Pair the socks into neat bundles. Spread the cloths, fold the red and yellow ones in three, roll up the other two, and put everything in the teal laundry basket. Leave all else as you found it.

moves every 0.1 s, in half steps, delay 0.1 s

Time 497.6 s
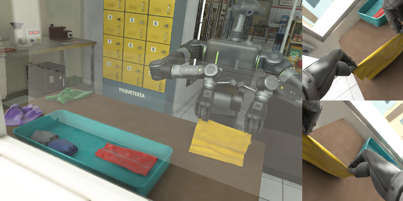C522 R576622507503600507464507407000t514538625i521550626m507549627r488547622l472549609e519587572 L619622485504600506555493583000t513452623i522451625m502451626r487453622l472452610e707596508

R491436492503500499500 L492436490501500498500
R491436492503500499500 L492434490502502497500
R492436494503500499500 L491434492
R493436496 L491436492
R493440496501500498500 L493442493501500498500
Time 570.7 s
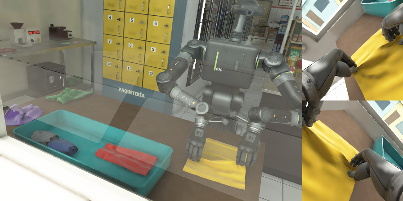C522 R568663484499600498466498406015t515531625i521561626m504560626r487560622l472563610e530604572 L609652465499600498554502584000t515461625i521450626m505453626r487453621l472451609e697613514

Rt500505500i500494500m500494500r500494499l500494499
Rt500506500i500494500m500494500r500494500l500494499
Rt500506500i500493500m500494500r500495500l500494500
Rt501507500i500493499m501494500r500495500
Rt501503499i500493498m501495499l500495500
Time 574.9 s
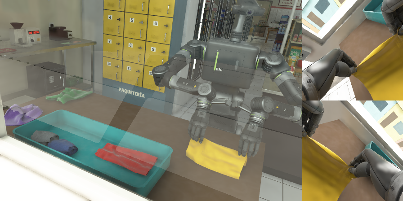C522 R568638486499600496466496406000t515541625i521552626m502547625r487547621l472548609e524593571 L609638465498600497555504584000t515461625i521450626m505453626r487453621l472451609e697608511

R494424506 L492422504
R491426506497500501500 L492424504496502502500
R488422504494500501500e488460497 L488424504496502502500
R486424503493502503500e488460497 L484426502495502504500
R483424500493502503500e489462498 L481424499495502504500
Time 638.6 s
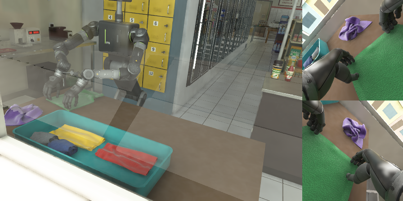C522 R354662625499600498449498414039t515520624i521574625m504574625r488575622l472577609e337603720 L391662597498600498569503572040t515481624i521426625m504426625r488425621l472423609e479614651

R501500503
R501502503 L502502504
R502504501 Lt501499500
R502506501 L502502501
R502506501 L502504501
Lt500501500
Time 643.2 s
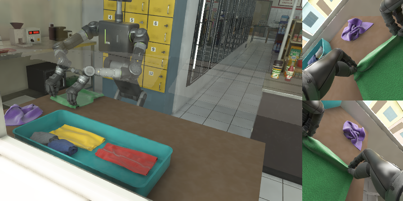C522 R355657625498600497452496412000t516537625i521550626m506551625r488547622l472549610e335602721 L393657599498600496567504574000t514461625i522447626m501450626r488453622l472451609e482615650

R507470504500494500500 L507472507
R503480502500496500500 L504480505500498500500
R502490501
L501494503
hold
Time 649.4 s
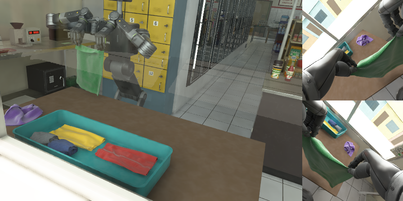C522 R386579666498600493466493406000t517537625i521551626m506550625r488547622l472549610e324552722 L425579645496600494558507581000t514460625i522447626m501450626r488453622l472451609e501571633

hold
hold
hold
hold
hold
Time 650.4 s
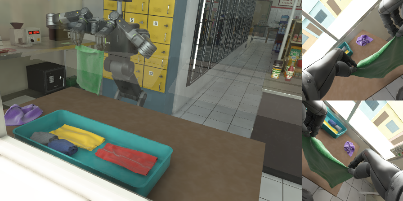C522 R386579666498600493466493406000t517537625i521551626m506550625r488547622l472549610e324552722 L425579645496600494558507581000t514460625i522447626m501450626r488453622l472451609e501571633

hold
hold
hold
hold
hold
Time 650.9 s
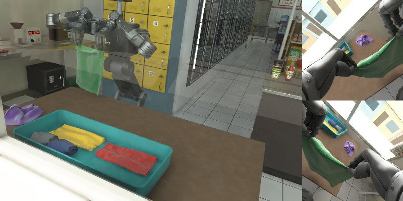C522 R386579666498600493466493406000t517537625i521551626m506550625r488547622l472549610e324552722 L425579645496600494558507581000t514460625i522447626m501450626r488453622l472451609e501571633

hold
hold
hold
hold
hold
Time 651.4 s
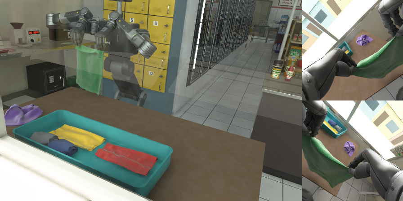C522 R386579666498600493466493406000t517537625i521551626m506550625r488547622l472549610e324552722 L425579645496600494558507581000t514460625i522447626m501450626r488453622l472451609e501571633

hold
hold
R499512502502500501500 L501512503501500498500e512496501
R500528500503500499500 L499528502e522492503
R498544496506500499500 L498544496504500498500e528498505
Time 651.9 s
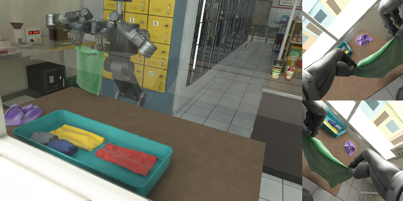C522 R385581666497600494466493406000t517537625i521551626m506550625r488547622l472549610e324552722 L425581645497600495559506581000t514460625i522447626m501450626r488453622l472451609e502571633

R494548491507500497500 L494548491507500497500e525502505
R486546478507500497500 L489546478505500496500e517508504
R480536465504500498500 L482538466504500498500
R475534454504500498500 L475534454504500498500
R474530449504500498500 L471530449504500498500
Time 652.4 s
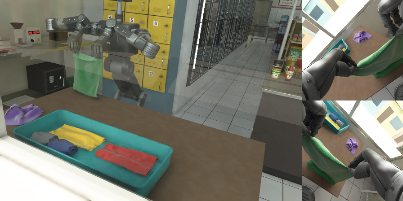C522 R382592660499600499466499406000t517537625i521551626m506550625r488547622l472549610e323559722 L422592639499600499559501581000t514460625i522447626m501450626r488453622l472451609e507572634

R475534452503500499500 L472532452
R476536457 L476536457501500498500
R478538461500500500500 L479540459501500498500
R480540462501500498500 L480540462501500498500
R480542462503500499500 L480542462
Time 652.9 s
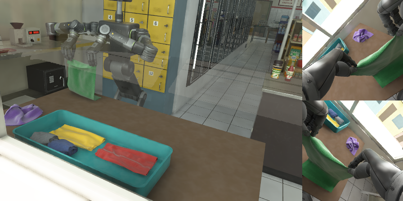C522 R376602648500600502466502406000t517537625i521551626m506550625r488547622l472549610e324565721 L416602627501600502559498581000t514460625i522447626m501450626r488453622l472451609e505577635

R478542461503500499500e504514493 L480542462501500498500
R480544462 L480544462503500499500
R481544463501500498500 L480544462
R481544463 L481544463501500498500
R480542462501500498500 L479542464
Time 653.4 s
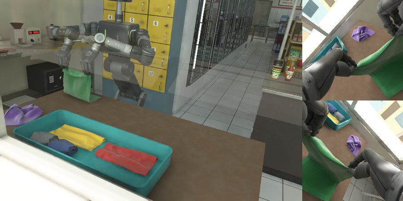C522 R370614637501600505466505406000t517537625i521550626m506550625r488547622l472549610e325571719 L410614616502600504559496581000t514461625i522447626m501450626r488453622l472451609e501582635

R480542462500500500500 L479542464
R480542462 L480544462
R480544465 L481542463499500502500
R480544465497500501500 L481544463498500503500
R480544465 L480544465
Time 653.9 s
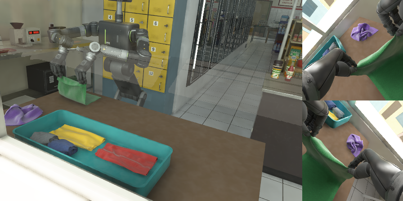C522 R365626627502600505466505406000t517537625i521550626m506550625r488547622l472549610e329577715 L405626606503600504559495581000t514461625i522447626m501450626r488453622l472451609e496587636

R481542463496500502500 L480544465
R481544463e520516485 L480544465496500502500
R481544463497500501500e522514481 L481544463
R480544465496500499500 L481542463
R481544463 L481544463497498501500
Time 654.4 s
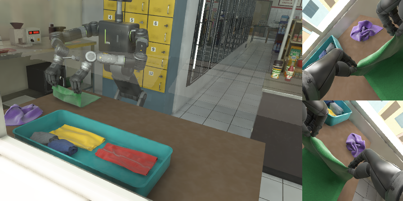C522 R360638617501600503466503406000t517537625i521550626m506550625r488547622l472549610e334581711 L399639596501600502559497581000t514461625i522447626m501450626r488453622l472451609e490592637

R478540461496500502500 L480542462496500502500
R479538459496500502500 L478538461496500502500
R478536458 L478534458
R477532455496500502500 L477532455496500502500
R474530453494500501500 L476530453495500504500
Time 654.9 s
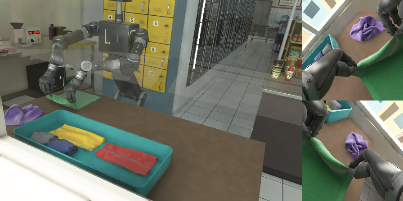C522 R354649606500600501466501406000t517537625i521551626m506550625r488547622l472549610e342587705 L393650585500600501559499581000t514460625i522447626m501450626r488453622l472451609e480595639

R477530455494500501500 L477528455495500504500
R485530475 L485530475
R498532496 L496530495
R504528512 L505528511
R509520516 L506520516
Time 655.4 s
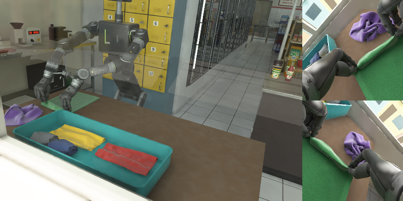C522 R350659599500600499467499406000t517537625i521551626m506550625r488547622l472549610e354591699 L390658577499600499559502581000t514460625i522447626m501450626r488453622l472451609e469597642

R505510511497502501500 L505512513
hold
hold
hold
R501498506 L499498504
R500498510 L499498509 B502502500
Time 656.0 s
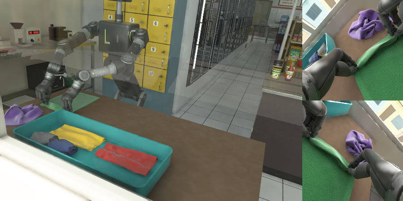C522 R351661600499600498466498406000t517537625i521551626m506550625r488547622l472549610e353593700 L390661579499600498559502581000t514460625i522447626m501450626r488453622l472451609e471599643

R497498515 L500498514 B505503500
R497498519 L500498517 B507505500
R497498522e473494515 L498500521 B509506500
R496498527 L496500527 B511508500
R497496529 L497498529 B512508500
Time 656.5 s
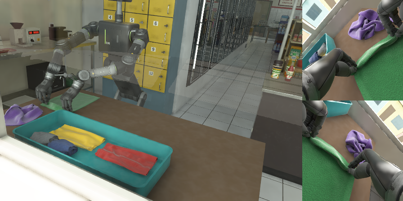C522 R351661600499600498466497406000t517537625i521551626m506550625r488547622l472549610e348593700 L390661579499600498559502581000t514461625i522447626m501450626r488453622l472451609e473600639

R498500532 L496498531e513502499 B512509500
R496498531 L498498532e511500498 B511509500
R496496531 L497496529 B511508500
R498496528 L498498528 B510507500
R499498523 L496498524 B509506501
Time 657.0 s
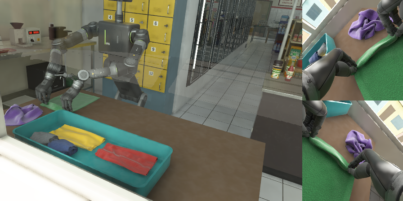C522 R351661600499600498466497406000t517537625i521551626m506550625r488547622l472549610e341593699 L390661579498600498559502581000t514460625i522447626m501450626r488453622l472451609e477601632

R497498519 L497498519 B507505501
R498498513 L500498514 B505504500
R499498509
hold
hold
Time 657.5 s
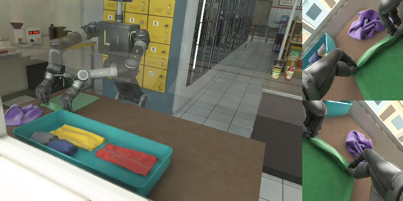C522 R351661600499600498466497406000t517537625i521551626m506550625r488547622l472549610e339593698 L390661579498600498559502581000t514460625i522447626m501450626r488453622l472451609e479602628

hold
hold
hold
R498498499506500499500t503536482i497479490 L501498498505500496500t505462480i497524489
R499500497512500496500t501525489i498489495m498496497r500505500l500505500 L499498497510500492500t504474488i498514493m503505496r499496500l499495500
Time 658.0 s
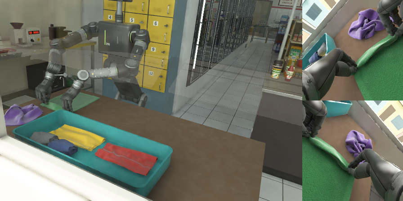C522 R351661600499600498466497406000t517537625i521551626m506550625r488547622l472549610e339593698 L390661579499600498559502581000t514461625i522447626m501450626r488453622l472451609e479602628

R498498496516500494500t499507497i499503499m498506499r500510500l499509500 L498498496513500492500t502495497i499500498m502494499r499489501l501492500
R498498496516500494500t499496500i500510500m498511500r500514500l500512500 L497500498514500490500t501507499i499492499m502489500r500487500l500486501
R498498496515500496500t499494500i501510499m499511500l500509500 L498498496512500489500t501509500i499492499m501490500r501492500l500492500
R498500496515500496500t499492500i501509499l500506500 L497498498511500491500t501510500i499492499m501493500r500494500l500494500
R498500496515500496500t500496500i500503500m500502500l501503500 L498498496513500492500t500504500i500497500m500498500l500497499
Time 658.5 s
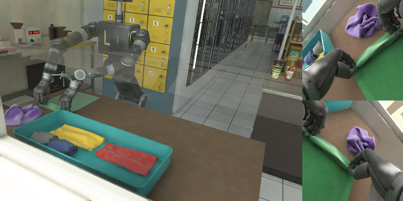C522 R350661599504599510466511407010t515535624i521559625m504560625r488560621l472561609e344591693 L390661578507599509558489580010t515465624i521441625m504440625r488441622l472439610e472598628

R501498496513500495500t500499500l501502500 L498498496513500492500
Ri500498500 Lt500499500i500501500m500501500
R502498501503500499500t500501500 Li500501500
R501498503
hold
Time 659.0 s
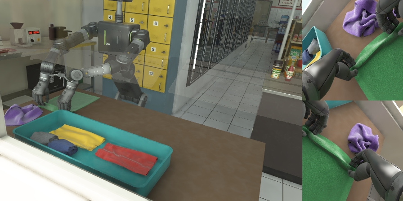C522 R350662598507598520467521408016t515531624i521562625m504562625r488562622l473564609e349590688 L390661578512598517558479579016t515469624i521438625m504438625r487438622l472436609e465596629

Rt500496500i500504500m500504500r500504500l500504500 Lt500504500i500496500m500496500r500496500l501496500
R499498502t500491500i500510500m500509500r500510500l500509500 L500498500t500509500i500491500m500491500r500491500l501490500
R498500499t500489500i500511500m500510500r500510500l500510500 L498498499t500510500i500489500m500489500r500490500l500489500
Rr500507500l500507500 L498498499i500491500r500493500
R498500499i500505500m500504500 L498500499i500494500m500495500
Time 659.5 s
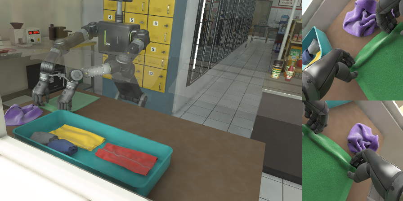C522 R350662598507598520467521408030t515524624i521570625m504570625r487570622l473572610e350590688 L390661577512598517558479579030t515476624i521431625m504431625r487430622l473427609e464596629

R498500499t500499500i499503501m500503501 L499500497i500496500
R499502497i499503501 L499500497i501496501m500498501
R499502497 L499500497m500498501
R499500497m500502501 L499500497
R498500499i500504501m500503501 L499502497
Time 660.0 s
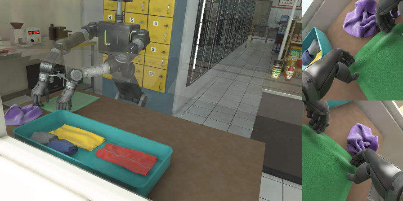C522 R349662597507598519467521408037t515520624i520572625m504572625r487573622l473575610e351590687 L389661576512598517558480579038t515479624i521426625m504426625r487427622l472424609e463595630

R497502498 L499502497i500498501
R497500498 L499500497
R499500497i501503500 L498500499i500498500
R499502497i501503500 L498500499m500500501
R499500497 L499500497
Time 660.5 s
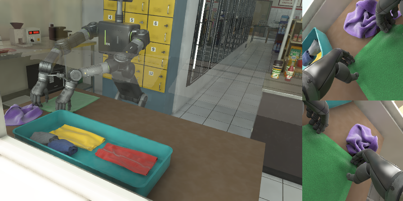C522 R348662596507598519467521408038t515520624i521573626m504573625r487573622l473575610e353590686 L388661575512598517558480579038t515479624i521427626m504426625r487427622l472424609e461595630

Rm501502501
Lm499499500
hold
hold
hold
R499498504497498501500t500499500i500503500m499502500r500501500l500502500 L502496504497498501500t500501500m500498500r500498500l500499500
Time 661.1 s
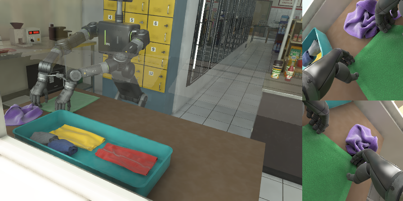C522 R348661595507598519466521408038t515520624i521574625m505574626r487573622l473575610e354590685 L388661574512598517558480579038t515479624i521426625m504427625r487427622l472424609e460594631

R501494506493498503500 L504494505495498504500
R500490507488498504500r500501500 L503490507490498508500i499498500m500498500
R503484509485498504500 L503484509487498508500m501500500
R503480509482498505500i500498500m500499500 L505482511486496510500i500501500
R503480509482498505500 L505482511486496510500m500501500
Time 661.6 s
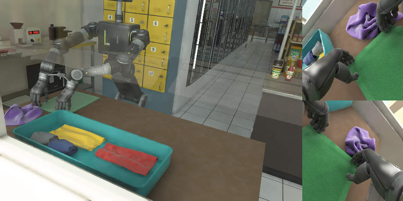C522 R348660596504599512467513406041t515520624i521577625m504576626r487574622l473577610e347590690 L388660575508599510557487581041t515480624i520424625m504425625r487425622l472423609e467596629

R502484508485496504500 L505486511487498508500
R503488507488496504500 L503486509488498507500
R501490506491498503500 L501490506491498506500
R502492504492500502500 L502492504494498506500
R502494504
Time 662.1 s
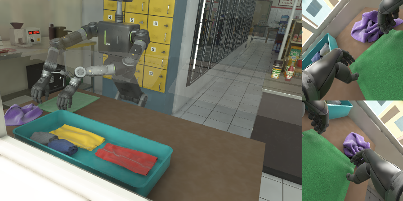C522 R348657597500600499470499405040t515520624i521575625m504575625r487574622l473577610e340591696 L389656576500600499555501583039t515480624i521426625m504426625r487425622l472423609e475599627

hold
hold
hold
R502504497500496500500 L501502503
R503508495500494500500 L501508503
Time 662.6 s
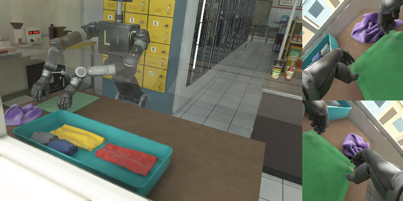C522 R348656597499600497470497405040t515520624i521575625m504575625r487574622l473577610e339591697 L389656577499600498555502583039t515480624i521426625m504426625r487425622l472423609e476599627

R504512493500494500500 L502514501500502500500
R503512492500494500500 L502514501
R503512492500494500500 L502512504
R504508493500494500500 L502510504
R504504498
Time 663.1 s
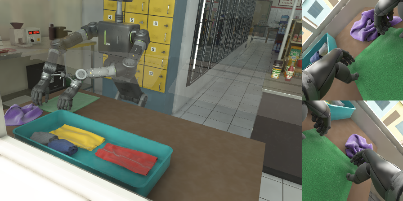C522 R349660595500600498475498403040t515520624i521575625m504575625r487574622l473577610e342592695 L389660577499600498556502583039t515480624i521426625m504426625r487425622l472423609e476601628

hold
R501498503
hold
L499498502
R501502503 L499502502
R501508503 L501508503
R501510503 L501510503
